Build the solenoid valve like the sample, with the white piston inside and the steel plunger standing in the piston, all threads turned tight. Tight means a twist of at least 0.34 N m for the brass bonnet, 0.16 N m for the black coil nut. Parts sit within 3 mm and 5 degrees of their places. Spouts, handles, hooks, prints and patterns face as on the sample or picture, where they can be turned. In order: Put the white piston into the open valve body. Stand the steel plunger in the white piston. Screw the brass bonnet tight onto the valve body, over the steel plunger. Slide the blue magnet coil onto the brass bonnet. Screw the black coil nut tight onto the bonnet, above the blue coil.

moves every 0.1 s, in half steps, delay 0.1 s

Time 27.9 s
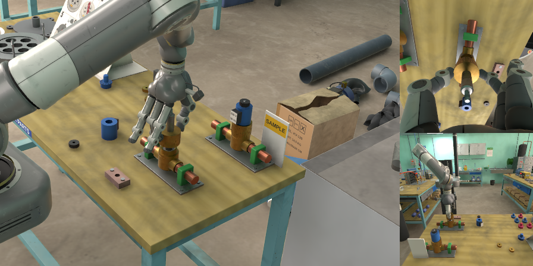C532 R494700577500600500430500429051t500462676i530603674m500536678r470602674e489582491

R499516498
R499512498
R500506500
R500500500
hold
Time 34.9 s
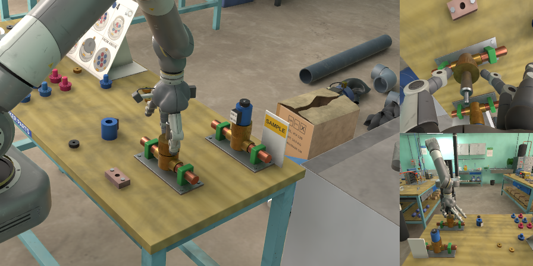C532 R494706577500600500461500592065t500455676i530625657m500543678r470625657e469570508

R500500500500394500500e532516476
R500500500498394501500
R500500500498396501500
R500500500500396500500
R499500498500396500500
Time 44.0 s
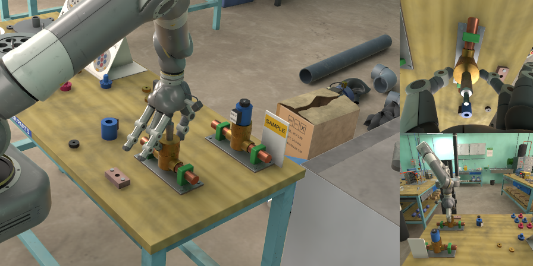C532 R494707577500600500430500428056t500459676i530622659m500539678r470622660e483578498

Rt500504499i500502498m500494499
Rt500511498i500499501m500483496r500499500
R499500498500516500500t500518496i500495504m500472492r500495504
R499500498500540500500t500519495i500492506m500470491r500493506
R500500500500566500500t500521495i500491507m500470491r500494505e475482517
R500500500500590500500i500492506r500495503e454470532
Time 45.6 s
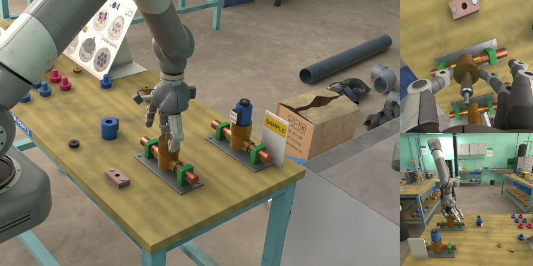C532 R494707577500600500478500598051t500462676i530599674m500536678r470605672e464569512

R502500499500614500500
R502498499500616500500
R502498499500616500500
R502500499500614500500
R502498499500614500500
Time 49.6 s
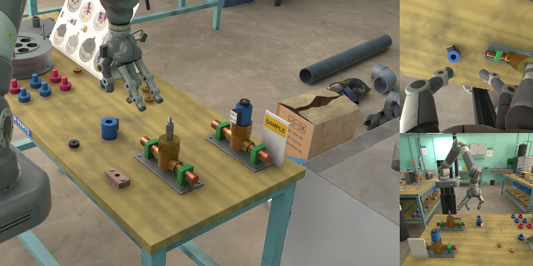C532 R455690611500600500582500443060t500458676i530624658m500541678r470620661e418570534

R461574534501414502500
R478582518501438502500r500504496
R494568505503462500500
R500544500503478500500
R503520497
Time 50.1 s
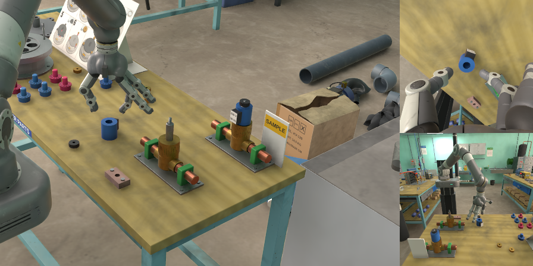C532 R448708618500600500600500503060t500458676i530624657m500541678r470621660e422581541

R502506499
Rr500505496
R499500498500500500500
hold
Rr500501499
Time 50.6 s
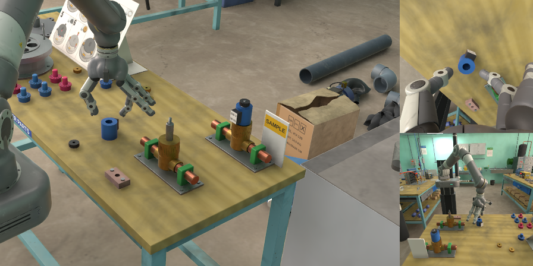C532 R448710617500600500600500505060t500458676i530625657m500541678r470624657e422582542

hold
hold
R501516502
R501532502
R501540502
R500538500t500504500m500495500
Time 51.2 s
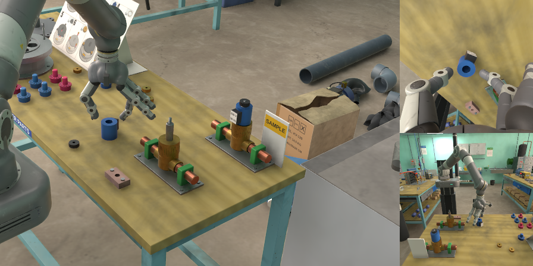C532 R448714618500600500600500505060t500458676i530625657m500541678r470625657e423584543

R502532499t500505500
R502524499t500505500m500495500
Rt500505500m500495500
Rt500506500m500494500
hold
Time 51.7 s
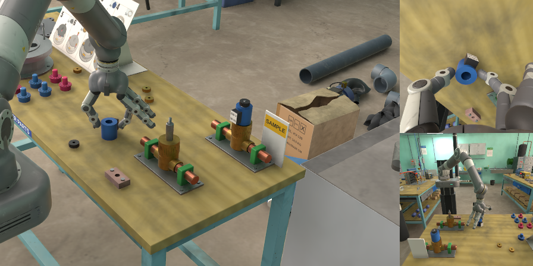C532 R448721618500600500600500505049t500463676i530625657m500535678r470625657e424589545

Rt500506500m500494500
Rt500503499m500495499r500499501
Rt500509498i500495505m500486496r500496504
Rt500514495i500493506m500477492r500493506
R500502500t500516495i500493506m500476491r500492507
R500498500t500517495i500492506m500475492r500490508
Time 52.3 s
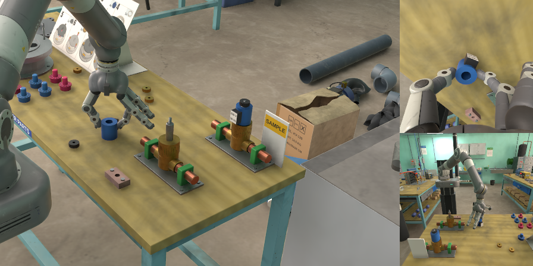C532 R448721618500600500600500505041t500467676i530620661m500531678r470620662e423589545

R500488500i500492506r500492506
R502476499500498500500i500492506r500493505
R506456495500492500500i500492505
R516438487500480500500i500492505r500497502
R533426474500452500500i500493504r500497502
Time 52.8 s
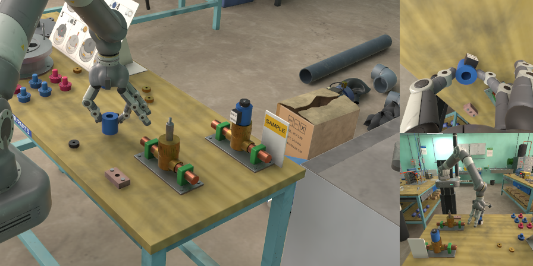C532 R449714617500600500600500510041t500467676i530608669m500531678r470609669e424585543

R552420460498424501500i500492504
R560428454498412501500
R563440454498410501500i500494503
R562448452498408501500i500494503
R563450451498408501500
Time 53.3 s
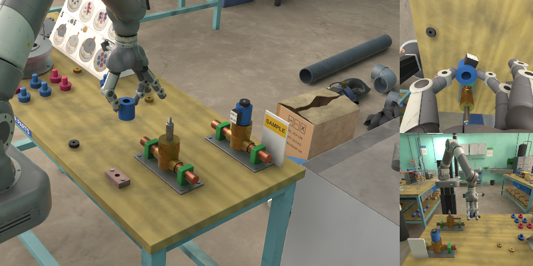C532 R464695606500600500566500575041t500467676i530599674m500531678r470607671e435570531

R563450454500410500500
R562450455500410500500
R560452454498412501500
R559454455498414501500
R558454458500414500500
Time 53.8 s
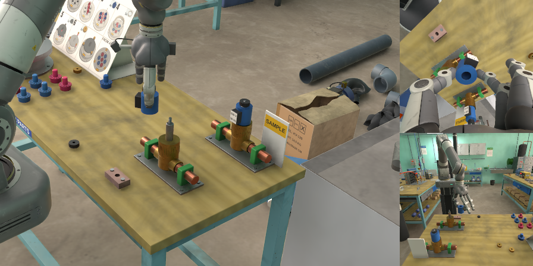C532 R481682593500600500487500599041t500467676i530595676m500531678r470607671e448562516

R556456457499416498500
R554464459499416498500
R549474462498420501500
R535492474498438501500
R519508485500460500500
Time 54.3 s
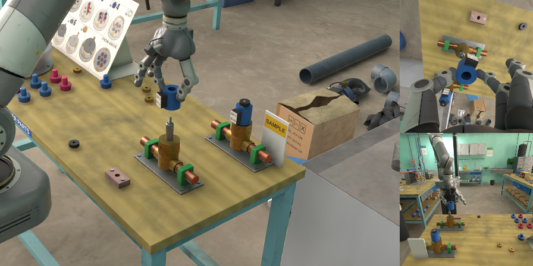C532 R495672582500600500421500561041t500467676i530595676m500531678r470607671e457558504

R505510496500480500500
R502504499
hold
hold
hold
R491508486
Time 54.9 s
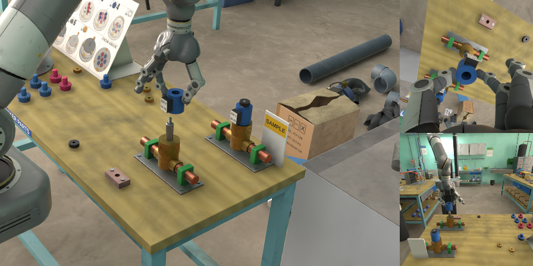C532 R497674581500600500413500550041t500467676i530595676m500531678r470607671e459558502

R486516473
R488522476
R491526486500502500500
R496532495
R499534498
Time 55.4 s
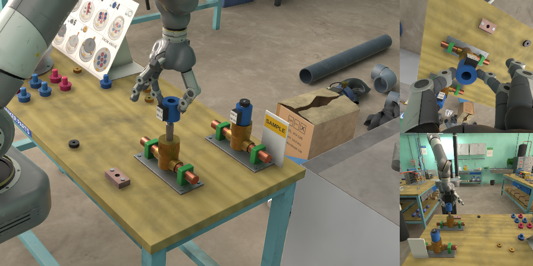C532 R494679576500600500414500550041t500467676i530595676m500531678r470607671e459557501

R499538498
R500542500
R501544502
R501540502
R500528500
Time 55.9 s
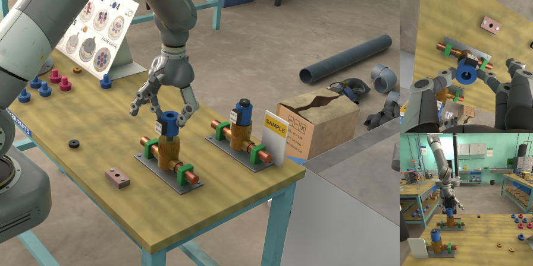C532 R494690576500600500414500551041t500467676i530595676m500531678r470607671e462562504

R500518500
hold
hold
hold
Rt500512497m500481495
R500500500500498500500t500504499m500493499
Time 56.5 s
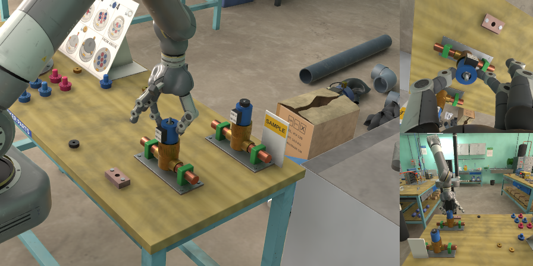C532 R494695577500600500414500551041t500467676i530595676m500531678r470607671e463564506

Rt500499500m500501500
R500498500t500498500m500502500
R500486500t500497500m500503500
R499470498500502500500t500501500i500529481m500497499r500518486
R497452500t500506499i500527483m500490498r500515488
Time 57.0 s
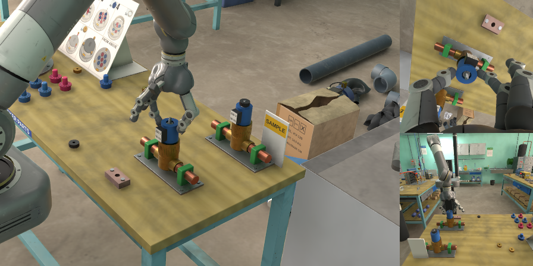C532 R494693577500600500413500550046t500464676i530595676m500534678r470607671e463563506

R488442504t500511498i500516490m500482496r500509493
R456446515499498498500t500515496i500495503m500478493r500497502
R419464527499496498500t500498501i500506495m500506502r500505496
R395502536500496500500
R388536540500496500500
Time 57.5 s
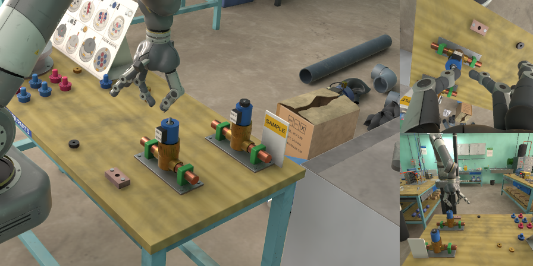C532 R482681581500600500413500549023t500473674i530618662m500520675r470620661e455556503

R388554540500494500500m500507501
R388558540500494500500m500502500
R387558538500496500500t500499500
R388558537501496502500
R391560537501494502500
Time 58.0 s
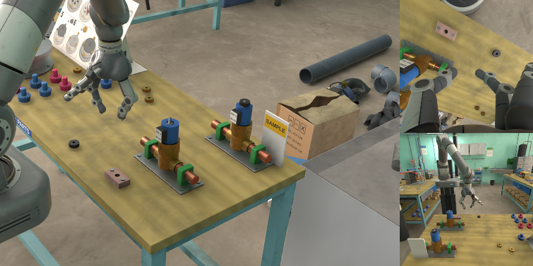C532 R450696591501600500411501545041t500467676i530625657m500531678r470624657e447561516

R394564537
R406568533500496500500
R426570526500496500500
R456558515503496500500
R484542505
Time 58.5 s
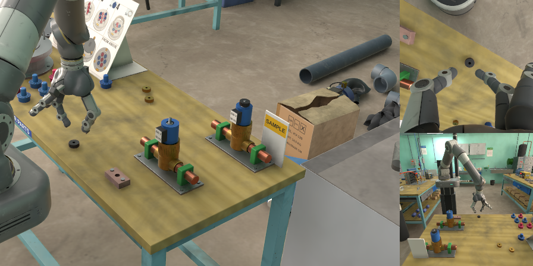C532 R425714600501600499409501542041t500467676i530625657m500531678r470624657e437573532

R497520500
R502506499
hold
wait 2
R500500500
R500502500
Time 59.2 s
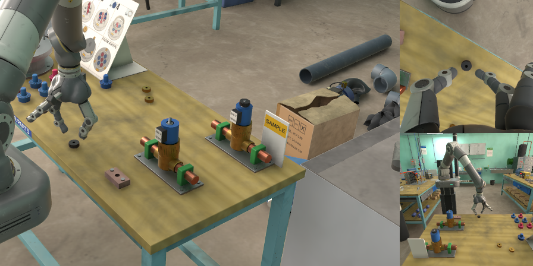C532 R424718600500600500409500541041t500467676i530625657m500531678r470624657e436576535

R500514500
R502526499
R502532499
R500532500t500505500m500495500
R500526500
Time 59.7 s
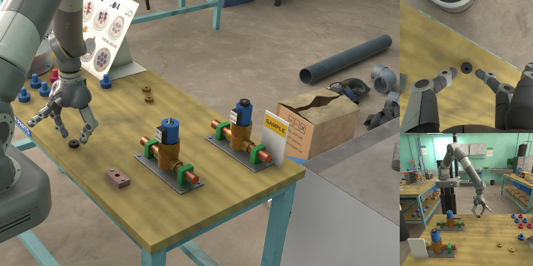C532 R425723600500600500409500541041t500467676i530625657m500531678r470624657e436579537

R500520500t500505500m500495500
R500512500t500505500m500495500
Rt500505500m500495500
Rt500505500m500495500
Rt500502500m500499500
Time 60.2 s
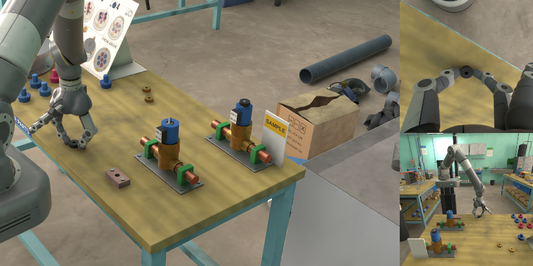C532 R425728601500600500409500541028t500473676i530625657m500524678r470624657e436582539

Rt500502499i500499500m500495498
Rt500505498i500496503m500490497r500497503
Rt500507497i500492506m500487495r500492507
Ri500492506m500488496r500491508
R500498500t500508498i500492506m500488496r500491507
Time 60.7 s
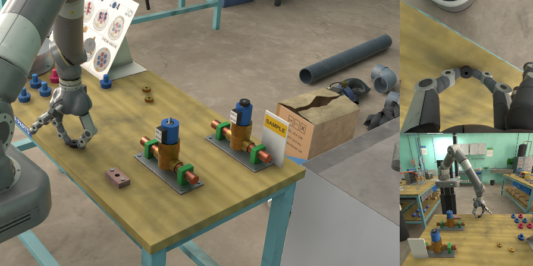C532 R425728600500600500409500541024t500475676i530621660m500522678r470622660e436582539

R500488500i500492506r500491507
R502476499i500492505r500493505
R507460497500496500500i500492505r500493505
R518444493498490501500i500492505r500496502
R546430486498480501500i500492505r500497502
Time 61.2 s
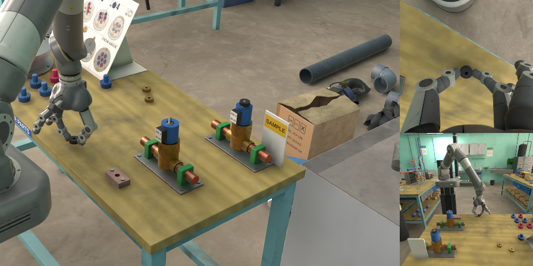C532 R425723600501600500408500540024t500475676i530609668m500522678r470609669e436579536

R571426476500470500500i500492504
R590430471500462500500i500492504r500496502
R599436466498456501500i500493504r500498501
R604442467498454501500
R604446467498454501500r500497501
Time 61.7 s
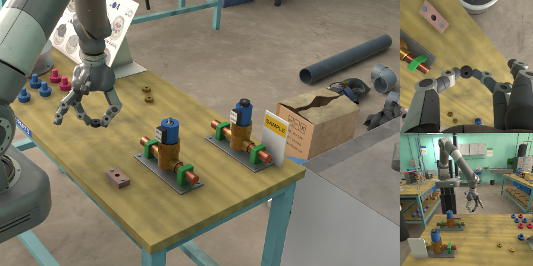C532 R445704594500600500401500510024t500475676i530598675m500522678r470604672e448567522

R603446465499452498500
R604446467499452498500
R603446468500454500500r500495502
R603446468500454500500
R593450468500458500500r500495502
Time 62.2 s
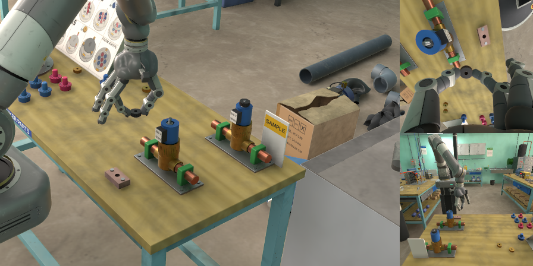C532 R473688585500600500406500466024t500475676i530595677m500522678r470600674e461561505

R578458473500464500500
R557470482499474498500
R535482489499484498500
R515492496500492500500
R504498499
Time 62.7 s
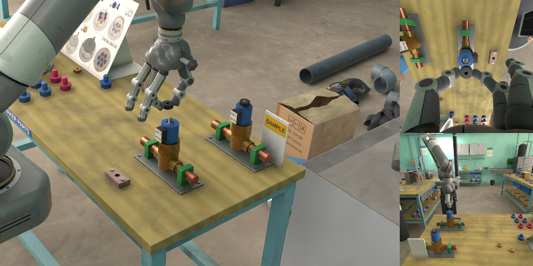C532 R492678578500600500420500440024t500475676i530595677m500522678r470596676e467560496

hold
hold
hold
R503514495
R505528491
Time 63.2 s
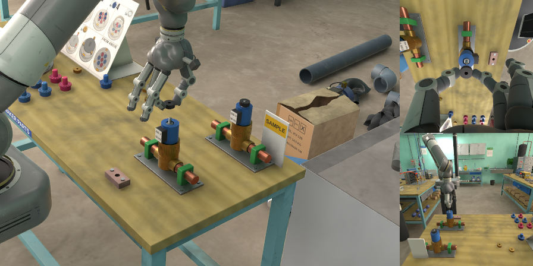C532 R493678578500600501421500439024t500475676i530595677m500522678r470596676e467560496

R507528492
R505520496
R500518497
R499518498
R500518500
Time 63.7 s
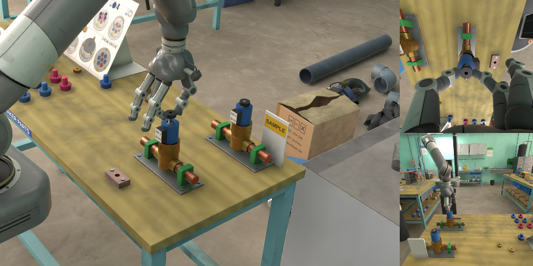C532 R494685577500600500421500439024t500475676i530595677m500522678r470595676e469563497

R500514500
R500508500
hold
hold
R502502499500524500500
R502502499500550500500
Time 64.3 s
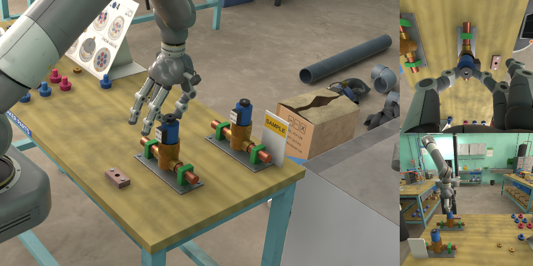C532 R494687577500600500421500439024t500475676i530595677m500522678r470595676e470564497

R500502500500576500500
R500502500498596501500
R500502500498606501500
R500502500499608498500
R499500498499606498500
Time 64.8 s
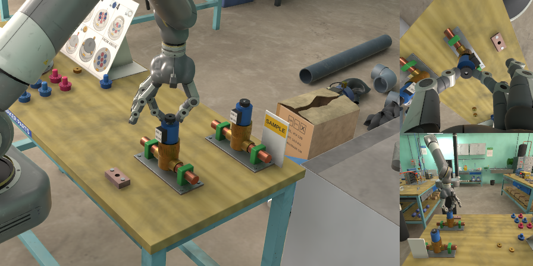C532 R494688577500600500400500509024t500475676i530595677m500522678r470595676e465562501

R499502498500606500500
R500502500500608500500
R499500498500610500500
R499502498500610500500
R500502500500610500500
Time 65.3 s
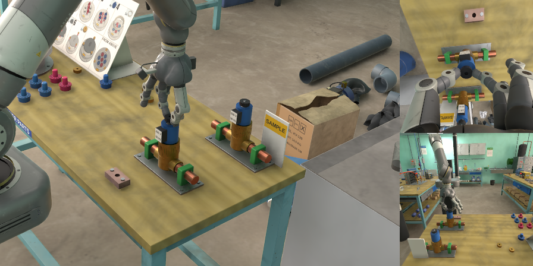C532 R494687577500600500457500590024t500475676i530595677m500522678r470595676e458560506

R500502500500612500500
R499502498500612500500
R499502498500610500500
R500502500500610500500
R498500501500612500500
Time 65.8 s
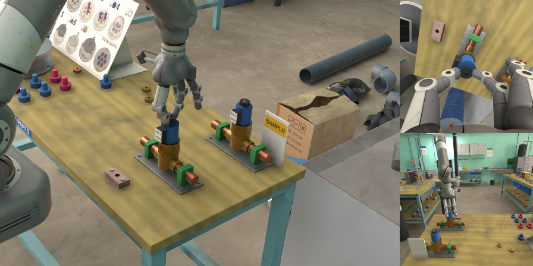C532 R494688577500600500558500581024t500475676i530595677m500522678r470595676e450559511

R498502501500612500500
R500502500500610500500
R500500500500610500500
R500502500500610500500
R498502501500610500500
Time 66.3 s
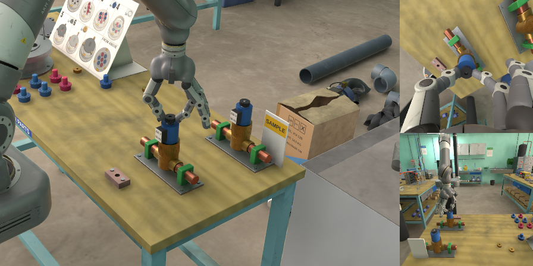C532 R494688577500600500599500488024t500475676i530595677m500522678r470595676e442560517

R498502501499612498500
R500502500499612498500
R500502500500610500500
R500502500500610500500
R500502500500610500500
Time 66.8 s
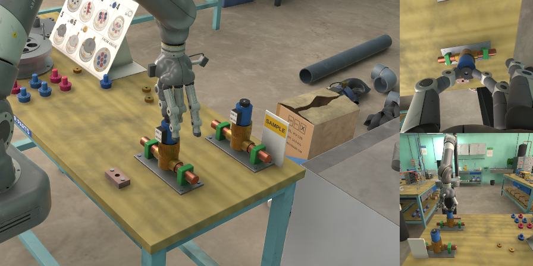C532 R494688577500600500538500407024t500475676i530595677m500522678r470595676e433562523

R500502500499610498500
R500502500499612498500
R500502500500610500500m500490497
R500502500500594500500t500503499m500496499
R500502500500570500500t500499500m500501500
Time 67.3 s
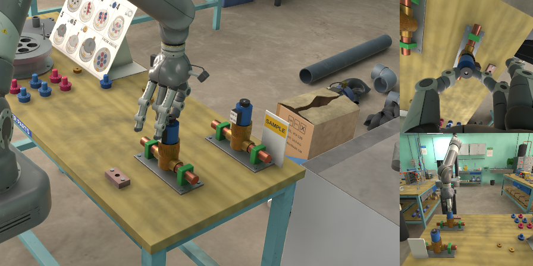C532 R494688577500600500438500422024t500475676i530595677m500522678r470595676e423567531

R500500500500542500500t500498500m500502500
Rt500497500m500503500
Rt500496500m500504500
Rt500495500i500511494m500504500r500511494
Ri500517491r500517491
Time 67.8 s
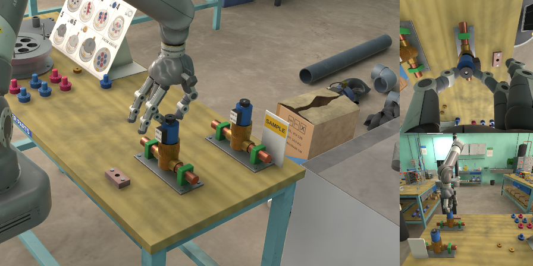C532 R494688577500600500414500448030t500472676i530595677m500526678r470595676e419570533

Rt500498500i500523486m500502500r500517490
R499500498500484500500r500515490
R499500498500460500500i500510492r500514490
R502500499500430500500i500506495
R502500499500404500500i500505496r500507494
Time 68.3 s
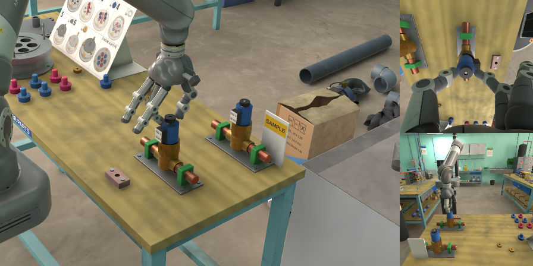C532 R494688577500600500423500436037t500469676i530619662m500529678r470617663e421569532

R500500500500392500500
R500498500500390500500i500504496
R500498500500390500500i500504496
R500500500500390500500
R500500500500390500500i500503497
